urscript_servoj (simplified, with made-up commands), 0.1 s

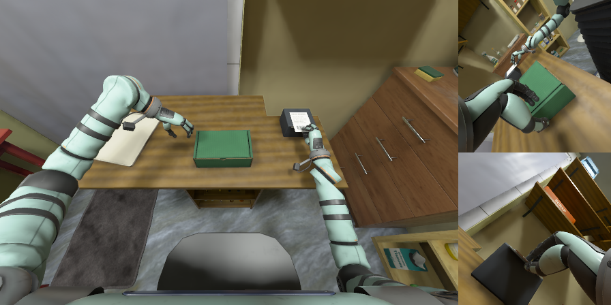R joints 6 15 4 102 -22 -2 38, 564 -308 840, 87 0 -50, 50 0 87, 0, tips 13 31 105, 18 44 106, 3 44 106. L joints 48 45 -22 96 120 -103 -15, 500 170 889, 0 -4 -100, -4 100 -4, 36, tips 13 -15 104, 18 -64 105, 4 -63 105. Torso joints 210. Base. Head 0 48. Camera 155 0 1317, 53 0 -85, 0 -100 0
right: servoj([0.1067, 0.2646, 0.0672, 1.7760, -0.3830, -0.0339, 0.6632])
right: rq_move(254)
right: set_thumb([0.013, 0.031, 0.105])
right: set_index([0.018, 0.044, 0.106])
right: set_middle([0.003, 0.044, 0.106])
left: servoj([0.8306, 0.7915, -0.3855, 1.6730, 2.0867, -1.7922, -0.2678])
left: rq_move(143)
left: set_thumb([0.013, -0.015, 0.104])
left: set_index([0.018, -0.064, 0.105])
left: set_middle([0.004, -0.063, 0.105])
set_torso([0.210])
set_base([0.000, 0.000, 0.0000])
set_head([-0.0012, 0.8383])

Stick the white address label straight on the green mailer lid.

right: servoj([0.1068, 0.2645, 0.0669, 1.7750, -0.3829, -0.0342, 0.6633])
right: rq_move(255)
right: set_thumb([0.016, 0.054, 0.094])
right: set_index([0.016, 0.027, 0.098])
right: set_middle([0.004, 0.036, 0.101])
left: rq_move(141)
left: set_middle([0.004, -0.064, 0.105])
set_base([0.000, 0.000, -0.0003])
